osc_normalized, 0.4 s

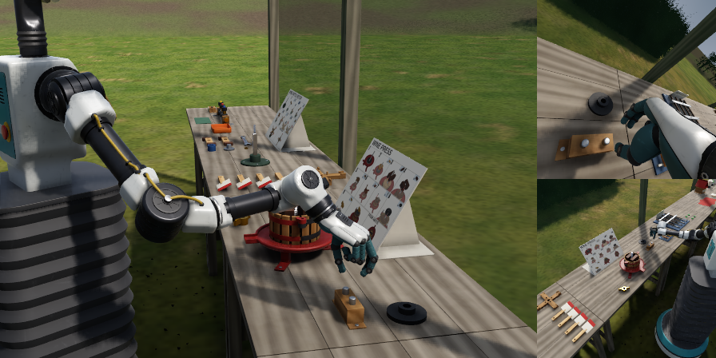R 429 -629 130, 3 -4 -100, 49 -87 6, 34, tips 15 23 125, 24 72 125, 6 72 125, -10 41 66, -21 39 59. Base. Camera -483 -1422 684, 62 74 -28, 76 -65 -1

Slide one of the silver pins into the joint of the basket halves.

[0.011, 0.012, -0.247, -0.011, 0.000, 0.014, 0.00, 0.000, 0.000, 0.000, 0.000, 0.000, 0.000, 0.000, 0.000, 0.000, 0.000, 0.000, 0.000, 0.000, 0.000, 0.000, 0.000, 0.000, 0.000]
